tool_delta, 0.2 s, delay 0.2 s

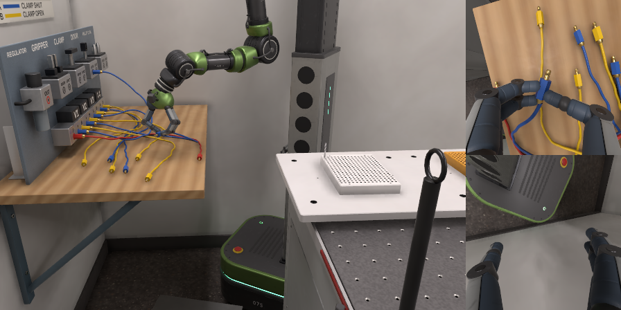R 306 723 1780, -40 92 3, -91 -40 -7, 126, tips 0 -75 146, 12 74 147, -12 74 147. L -237 413 1208, 0 94 -33, -96 9 26, 5, tips 0 9 126, 12 -12 132, -12 -13 131. Base. Camera 1346, 0 37 93, 100 1 0

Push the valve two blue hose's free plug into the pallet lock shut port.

R500500500t500500500i500500500m500500500 L428559433499505529495t500483488i500518488m500516490 B500500500
